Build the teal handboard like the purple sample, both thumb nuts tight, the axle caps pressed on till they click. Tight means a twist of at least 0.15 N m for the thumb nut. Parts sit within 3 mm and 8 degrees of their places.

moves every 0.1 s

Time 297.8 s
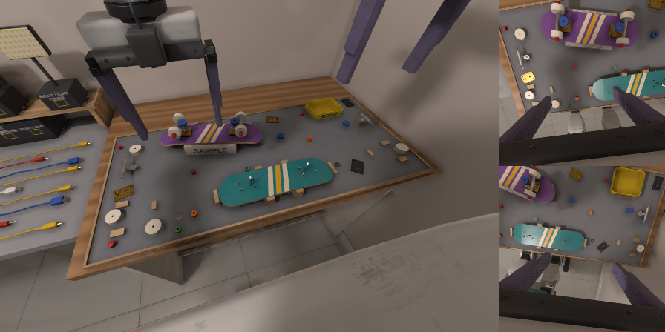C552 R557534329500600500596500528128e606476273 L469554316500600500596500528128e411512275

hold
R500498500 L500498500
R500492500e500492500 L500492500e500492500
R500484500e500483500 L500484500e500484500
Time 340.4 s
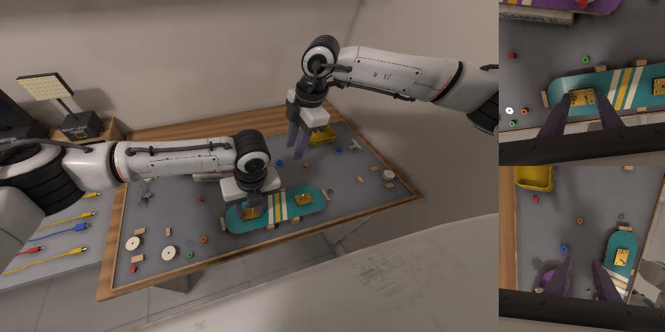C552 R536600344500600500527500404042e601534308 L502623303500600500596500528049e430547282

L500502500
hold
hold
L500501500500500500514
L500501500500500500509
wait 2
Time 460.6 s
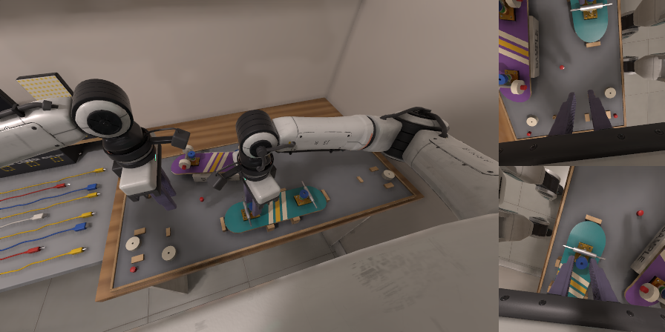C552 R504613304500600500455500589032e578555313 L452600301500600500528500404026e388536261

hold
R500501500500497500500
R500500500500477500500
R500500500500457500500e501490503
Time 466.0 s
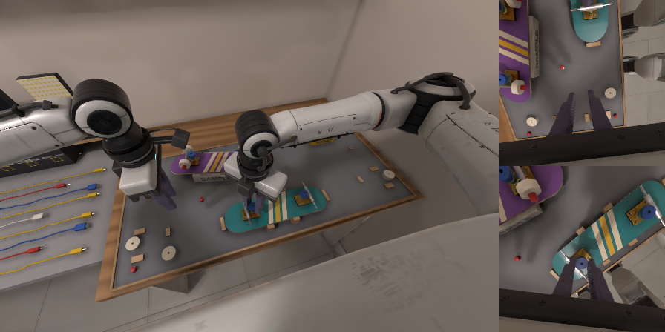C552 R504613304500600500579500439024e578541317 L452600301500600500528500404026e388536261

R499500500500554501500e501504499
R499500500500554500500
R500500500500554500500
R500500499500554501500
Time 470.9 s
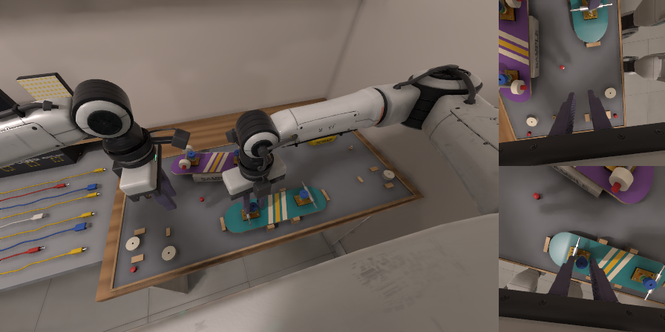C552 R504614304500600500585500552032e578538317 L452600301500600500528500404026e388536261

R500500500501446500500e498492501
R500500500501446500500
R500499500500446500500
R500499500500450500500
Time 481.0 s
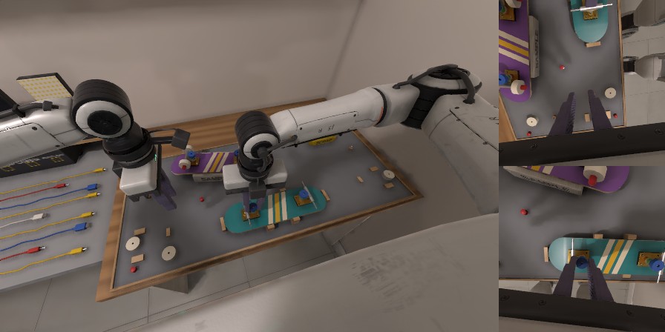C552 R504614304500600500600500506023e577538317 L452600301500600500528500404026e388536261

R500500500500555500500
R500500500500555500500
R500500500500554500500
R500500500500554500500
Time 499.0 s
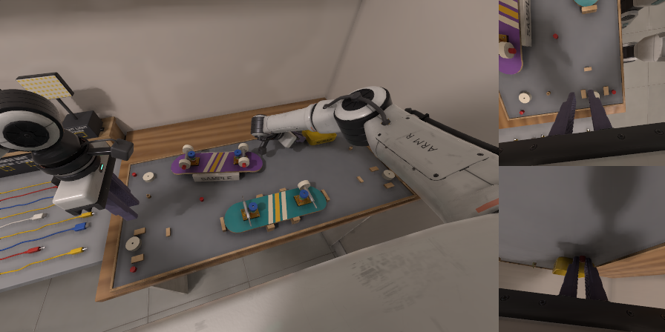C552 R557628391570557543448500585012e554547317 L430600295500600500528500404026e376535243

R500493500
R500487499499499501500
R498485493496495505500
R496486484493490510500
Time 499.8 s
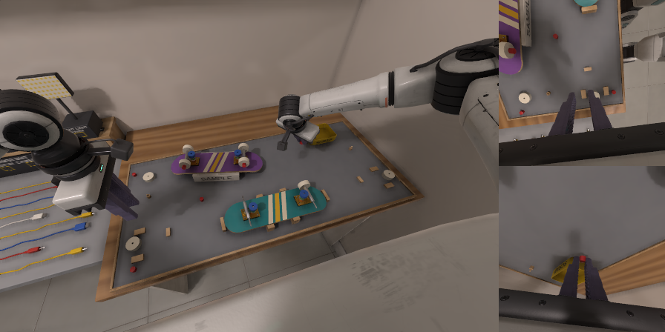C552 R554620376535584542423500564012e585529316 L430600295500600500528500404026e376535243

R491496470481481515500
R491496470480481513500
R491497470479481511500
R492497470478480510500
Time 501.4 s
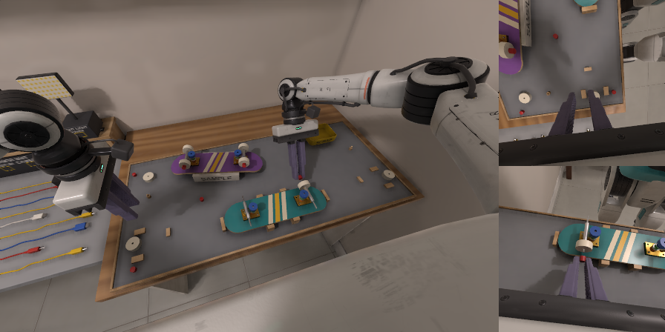C552 R542618331516582444404500472012e578535317 L430600295500600500528500404026e376535243

hold
hold
R500500498
R501500494500501500500
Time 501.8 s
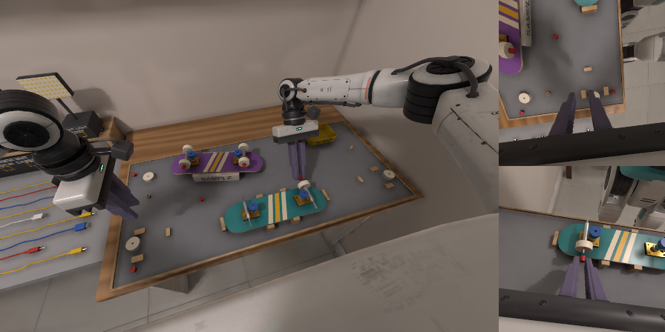C552 R542618331516582445404500472012e579535317 L430600295500600500528500404026e376535243

R502500492
R502500493500501500500
R501500496
hold
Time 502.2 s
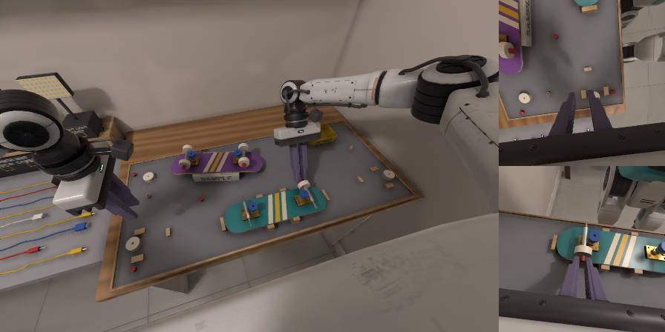C552 R542618328515582445404500473012e581534316 L430600295500600500528500404026e376535243

hold
hold
hold
hold
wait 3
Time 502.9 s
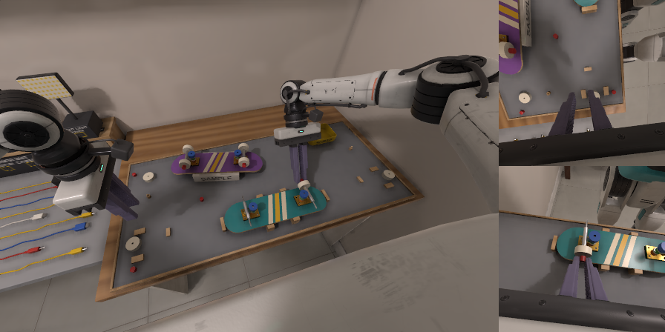C552 R542618328515582445404500473012e581534316 L430600295500600500528500404026e376535243

R501500496
R501500493
R501500495
hold
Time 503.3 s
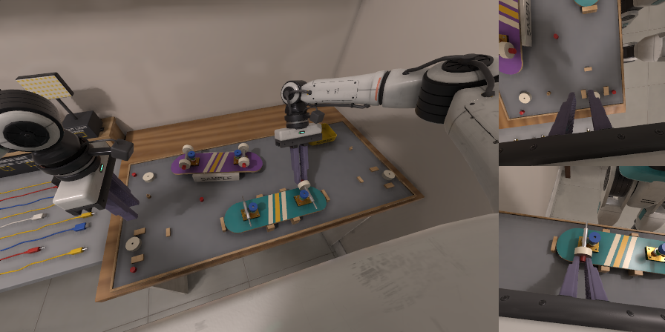C552 R543618327515582445404500473012e583534316 L430600295500600500528500404026e376535243

hold
hold
hold
hold
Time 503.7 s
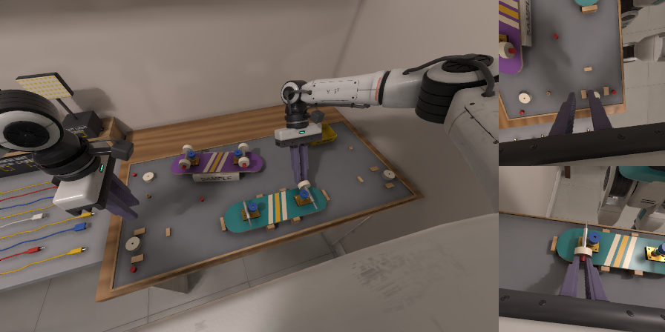C552 R543618327515582445404500473012e583534316 L430600295500600500528500404026e376535243

hold
hold
hold
hold
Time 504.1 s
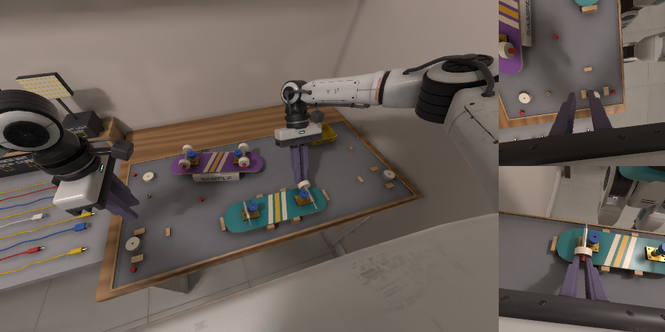C552 R543618327515582445404500473012e583534316 L430600295500600500528500404026e376535243

R500500499
R499500502
R499500503
hold
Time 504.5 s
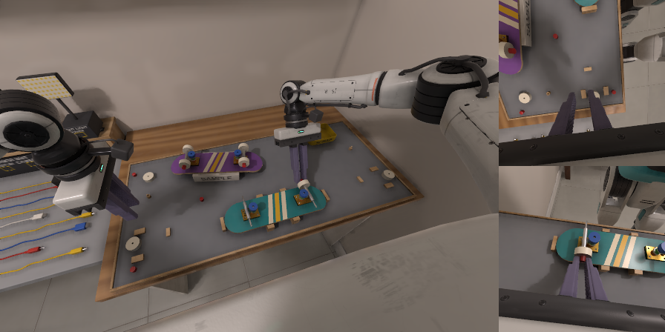C552 R542618328515582445404500473012e582534316 L430600295500600500528500404026e376535243

hold
hold
hold
hold
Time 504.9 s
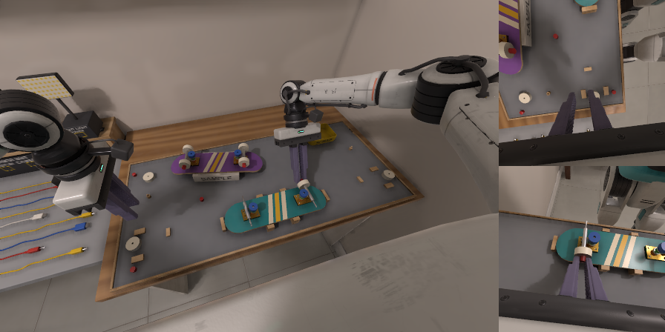C552 R542618328515582445404500473012e581534316 L430600295500600500528500404026e376535243

hold
hold
hold
hold
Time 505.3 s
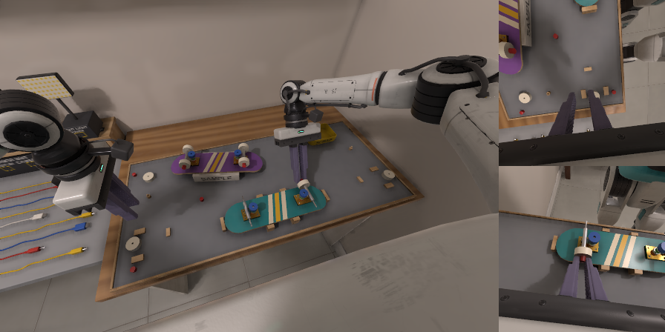C552 R542618328515582445404500473012e581534316 L430600295500600500528500404026e376535243

hold
hold
hold
hold
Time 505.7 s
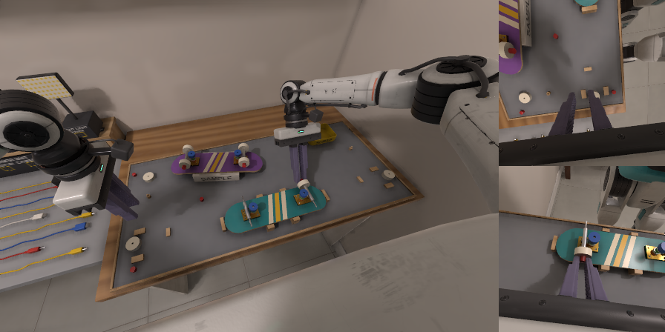C552 R542618328515582445404500473012e582534316 L430600295500600500528500404026e376535243

hold
hold
hold
hold
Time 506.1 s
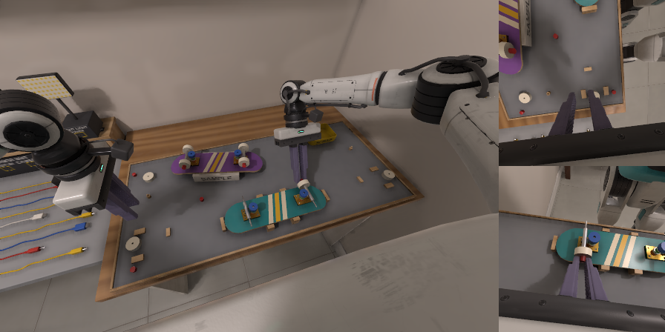C552 R542618328515582445404500473012e582534316 L430600295500600500528500404026e376535243

hold
hold
hold
hold
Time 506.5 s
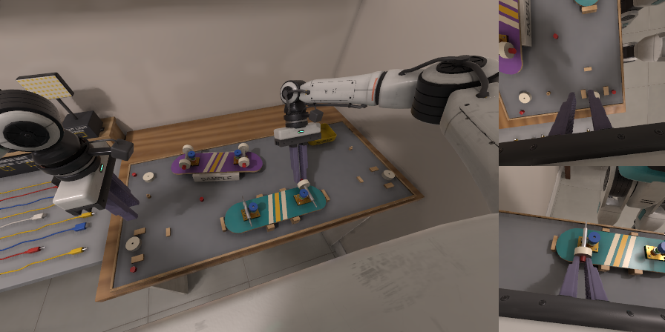C552 R542618328515582445404500473012e582534316 L430600295500600500528500404026e376535243

hold
hold
hold
hold
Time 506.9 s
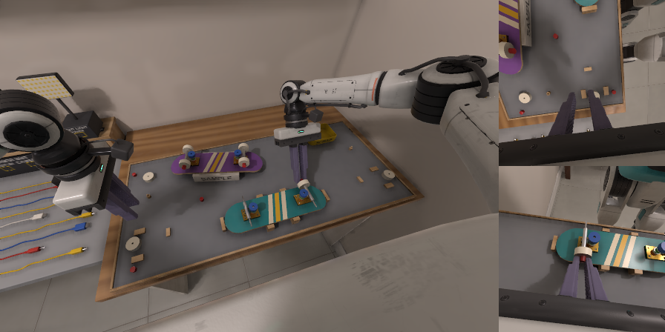C552 R542618328515582445404500473012e582534316 L430600295500600500528500404026e376535243

hold
hold
hold
hold
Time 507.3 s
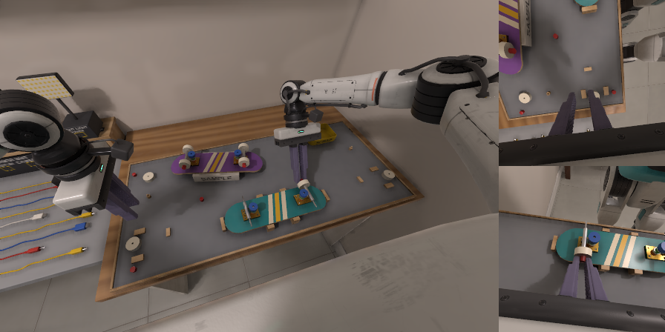C552 R542618328515582445404500473012e582534316 L430600295500600500528500404026e376535243

hold
hold
hold
hold
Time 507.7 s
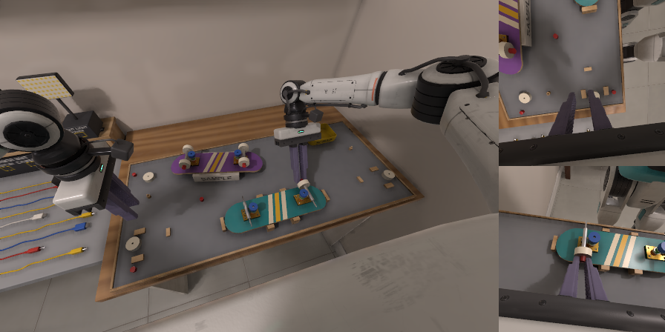C552 R542618328515582445404500473012e582534316 L430600295500600500528500404026e376535243

hold
hold
hold
hold
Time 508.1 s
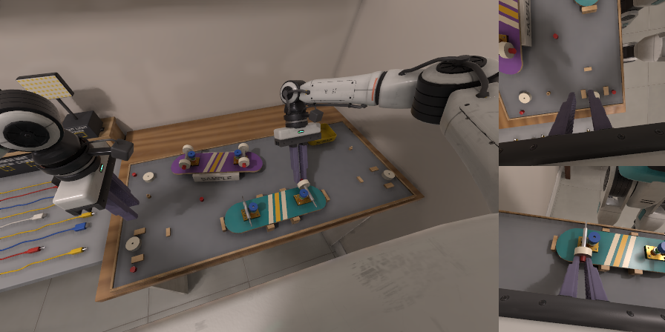C552 R542618328515582445404500473012e582534316 L430600295500600500528500404026e376535243

hold
hold
hold
hold
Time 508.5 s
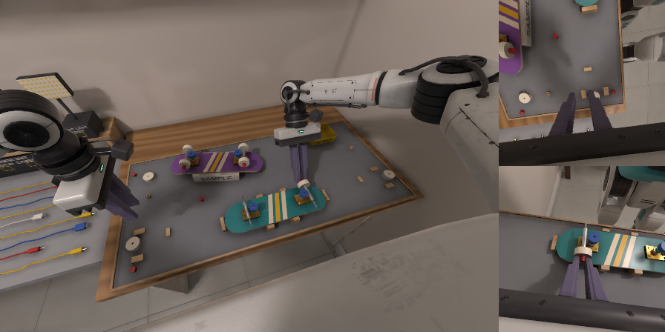C552 R542618328515582445404500473012e582534316 L430600295500600500528500404026e376535243

hold
hold
hold
hold
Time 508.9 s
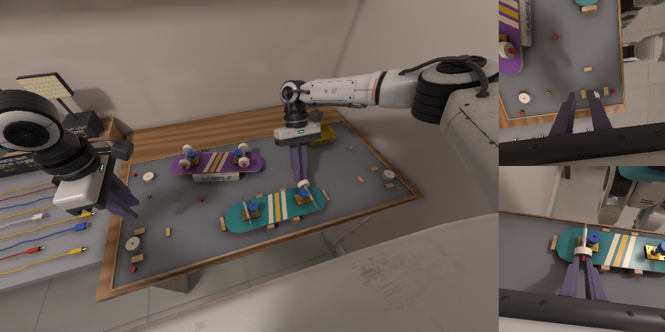C552 R542618328515582445404500473012e582534316 L430600295500600500528500404026e376535243

hold
hold
hold
hold
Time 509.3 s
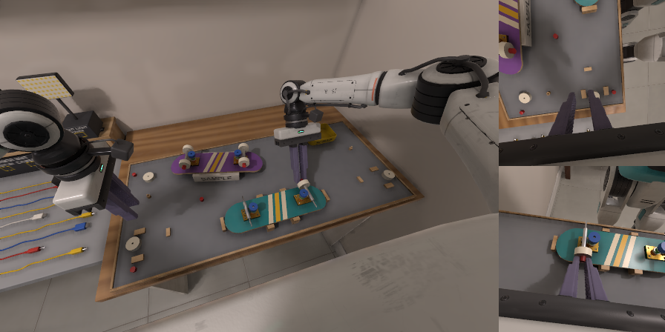C552 R542618328515582445404500473012e581534316 L430600295500600500528500404026e376535243

hold
hold
hold
R500500500500500500515
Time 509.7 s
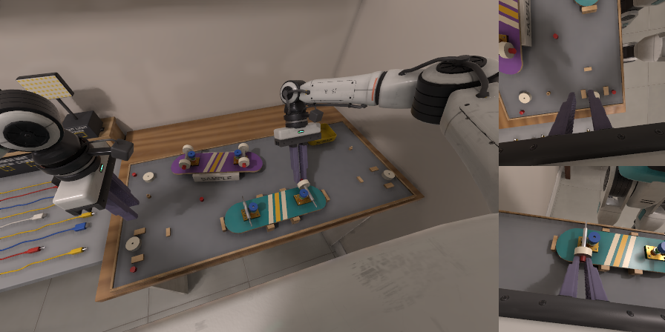C552 R542618328515582445404500473012e581534316 L430600295500600500528500404026e376535243

R500500500500500500509
hold
R500499500
hold
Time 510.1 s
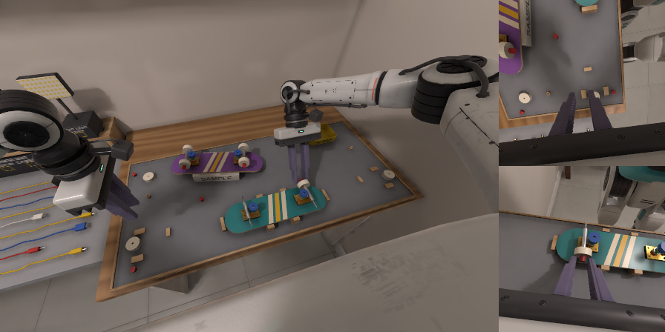C552 R542618328515582445404500473021e582534316 L430600295500600500528500404026e376535243

R499494504
R497485510
R496474510
R498464506
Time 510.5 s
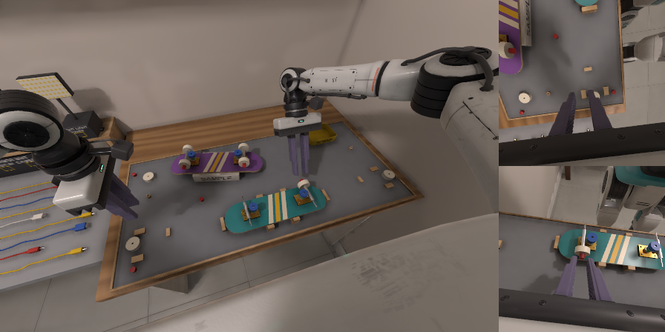C552 R541609332515582445404500473021e580532317 L430600295500600500528500404026e376535243

R500466501
R501475498
R501486497
hold
